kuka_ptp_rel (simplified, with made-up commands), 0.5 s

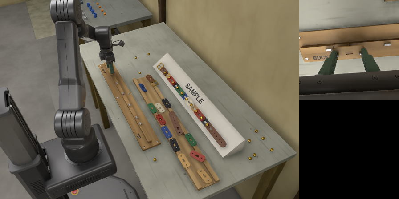R joints -65 45 82 0 53 65, 343 451 67, 0 1 -100, 0 -100 -1, 52. Torso joints 477. Base. Camera 83 -791 1020, 26 67 -70, 91 -41 -5

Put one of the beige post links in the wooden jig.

PTP_REL {A1 0.13, A2 0.42, A3 -0.26, A4 0.00, A5 -0.15, A6 -0.13}
GRIP(41.6)
